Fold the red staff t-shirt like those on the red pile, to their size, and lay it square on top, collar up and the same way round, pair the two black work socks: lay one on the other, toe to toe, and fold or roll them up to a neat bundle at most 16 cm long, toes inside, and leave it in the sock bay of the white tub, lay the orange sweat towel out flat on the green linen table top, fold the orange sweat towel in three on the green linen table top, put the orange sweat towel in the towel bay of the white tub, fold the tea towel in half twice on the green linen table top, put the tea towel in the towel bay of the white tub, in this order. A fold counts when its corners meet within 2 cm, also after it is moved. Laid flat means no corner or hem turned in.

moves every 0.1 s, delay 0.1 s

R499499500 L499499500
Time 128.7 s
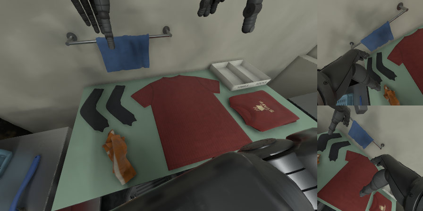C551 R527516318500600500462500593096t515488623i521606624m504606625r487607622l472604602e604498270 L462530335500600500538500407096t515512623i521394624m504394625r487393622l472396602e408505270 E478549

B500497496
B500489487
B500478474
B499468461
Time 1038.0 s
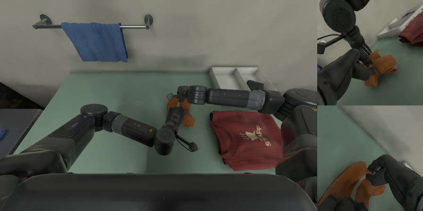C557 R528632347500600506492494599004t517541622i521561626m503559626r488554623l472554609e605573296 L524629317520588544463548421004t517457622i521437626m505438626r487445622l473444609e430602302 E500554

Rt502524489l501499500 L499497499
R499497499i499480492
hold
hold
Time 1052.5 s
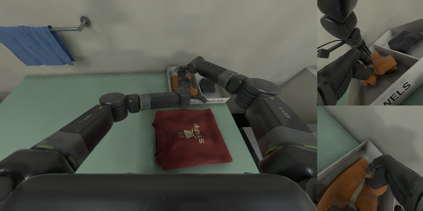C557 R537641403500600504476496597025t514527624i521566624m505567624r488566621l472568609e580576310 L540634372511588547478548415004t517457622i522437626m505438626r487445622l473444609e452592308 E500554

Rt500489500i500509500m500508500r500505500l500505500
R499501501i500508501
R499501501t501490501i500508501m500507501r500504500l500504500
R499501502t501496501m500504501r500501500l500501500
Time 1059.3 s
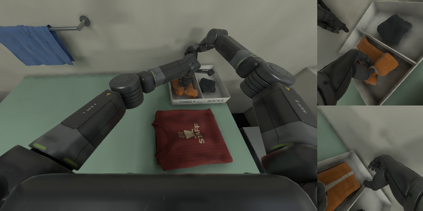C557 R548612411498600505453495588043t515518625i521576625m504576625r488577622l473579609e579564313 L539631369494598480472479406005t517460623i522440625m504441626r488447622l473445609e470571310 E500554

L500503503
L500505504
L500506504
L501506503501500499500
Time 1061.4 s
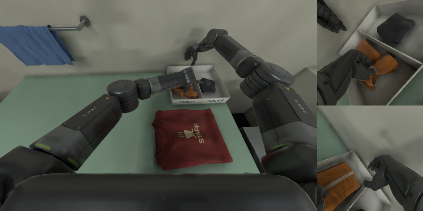C557 R548612411498600505453495588043t515518625i521576625m504576625r488577622l473579609e579564313 L540640371499600499472499404004t517459623i520440626m504441626r488447622l473446609e464578311 E500554

L497506497502500499500t501481492i500515494m501509496r500500499l499499500e497501500
L498506498502499500500t500495498i501508497m501504498r500496499l499495500
L497505497t499505501i501503499m501501499r500494500l500493500
L497505496500498500500t498507501i501502499m500500499r500493500l500493500
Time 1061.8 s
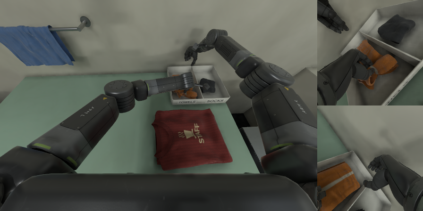C557 R548612412498600505453494588043t515518625i521576625m504576625r488577622l473579609e579564313 L540640371501600505472505404005t517459623i520439626m504440626r488446621l472444609e462579312 E500554

L497505496t497508501i500500499m500499499r500492500l500495500
L497505496t497508501i500500499m500499499r500493500l500497500
L497504495499499500500t497509501i500498499m500497499r500492500l500496500
L497504495499498500500t497510501i500497499m500496500r500493501l500496500
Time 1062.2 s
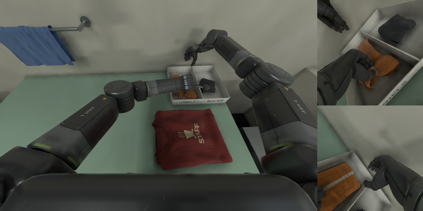C557 R548612412498600505453495588043t515518625i521576625m504576625r488577622l473579609e579564313 L540641370501600506474506404013t516466624i521438625m504438625r488438621l473437609e461579311 E500554

L497504495t497511501i500496499m500495500r500493501l500496500
L497504495t498511501i500495500m500495501r500493501l500496500
L497504495499499500500t499511501i501495501m500495501r500493500l500496500
L498504495t500512501i501494501m501494501r500493500l500495500
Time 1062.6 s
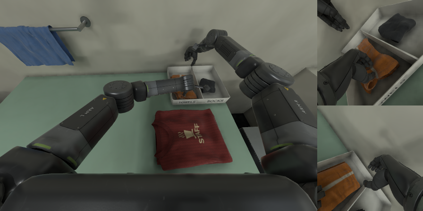C557 R548612412498600505453495588043t515518625i521576625m504576625r488577622l473579609e579564313 L540641369501600506475506403025t514473624i521433624m504433624r488431621l473432609e460580311 E500554

L498504496499498500500i500495501m500494501l500497500
L498504495t501512500i500493500m500493501r499496500l500496500
L498504495t502511500m500493501r500501500
L498504495500499501500t502512500i500493500m500492501r500501500l500496500
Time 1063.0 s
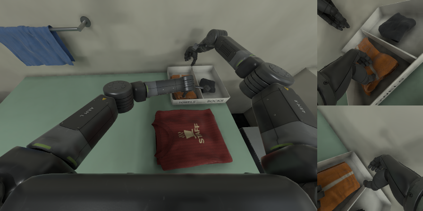C557 R548612412498600505453495588043t515518625i521576625m504576625r488577622l473579609e579564313 L539641368501600505477505403036t513479624i521428625m504428625r488424621l473427609e460580312 E500554

L498504495499498501500t503510501m500493501
L499503495t503512501i499494500m500491501r500498500l500496500
L498503495
L498504495499499500500t503514500i499494500m500490501r500496500l500496500
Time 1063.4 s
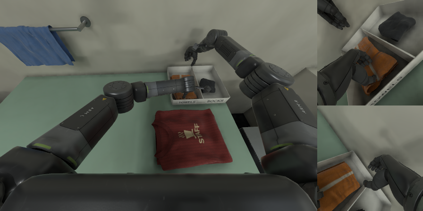C557 R548612412498600505453495588043t515518625i521576625m504576625r488577622l473579609e579564313 L539641367500600505479505402045t514483624i521422625m504424625r488424621l473423609e460580311 E500554

L498504495499498500500t503514500
L499503495i500497500m499492501
Lt501509501m499495501r500501500l500501500
Lt500492500i500504500m500504500r500504500l500503500
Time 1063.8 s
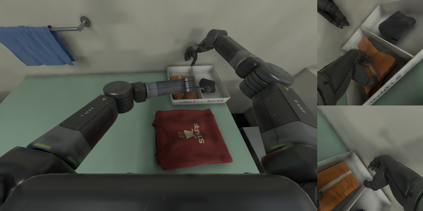C557 R548612412498600505453495588043t515518625i521576625m504576625r488577622l473579609e579564313 L539641366500600504480504402056t516488624i520417625m504417625r488420621l473419609e460580311 E500554

L499503497t501480498i500510500m500508499
Lt502470494i500515498m500510498
Li500513499m500509499r500502500l500503500
Lt501490498i500507499m500507499r500505500l500506500
